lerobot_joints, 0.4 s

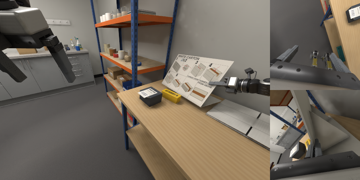R joints 76 61 -74 47 147 -46 -41, 654 -468 164, 82 46 -33, 26 -83 -50, 3. L joints 133 53 -86 113 118 -108 65, 345 209 340, 25 1 -97, -1 -100 -1, 110. Torso joints 348. Base. Camera 130 -1 426, 86 -1 -50, -1 -100 0
{"right_j1.pos": 75.6, "right_j2.pos": 60.7, "right_j3.pos": -73.5, "right_j4.pos": 47.3, "right_j5.pos": 146.5, "right_j6.pos": -45.8, "right_j7.pos": -40.9, "right_grip.pos": 3, "left_j1.pos": 133.5, "left_j2.pos": 52.9, "left_j3.pos": -85.6, "left_j4.pos": 113.3, "left_j5.pos": 117.6, "left_j6.pos": -107.7, "left_j7.pos": 64.9, "left_grip.pos": 100, "t1.pos": 348.4, "forward.pos": 0.0, "left.pos": 0.0, "turn_left.pos": 0.0}

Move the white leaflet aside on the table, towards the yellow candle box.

{"right_j1.pos": 71.6, "right_j2.pos": 51.0, "right_j3.pos": -63.0, "right_j4.pos": 34.4, "right_j5.pos": 140.9, "right_j6.pos": -51.5, "right_j7.pos": -45.7, "right_grip.pos": 0, "left_j1.pos": 133.6, "left_j2.pos": 52.8, "left_j3.pos": -85.6, "left_j4.pos": 113.0, "left_j5.pos": 117.7, "left_j6.pos": -107.9, "left_j7.pos": 64.8, "left_grip.pos": 100, "t1.pos": 346.7, "forward.pos": 0.1, "left.pos": 0.0, "turn_left.pos": 0.0}
